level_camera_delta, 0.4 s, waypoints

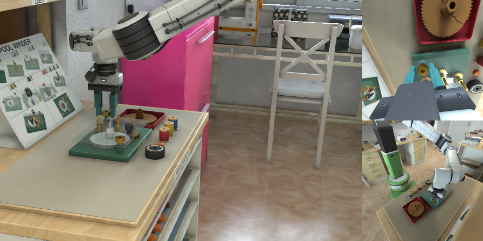R -213 478 1490, 0 100 0, 99 0 -17, 34. Base. Camera 554, 1 32 95, 100 -3 0

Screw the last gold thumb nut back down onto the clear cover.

R500500501500396500500 B500500500
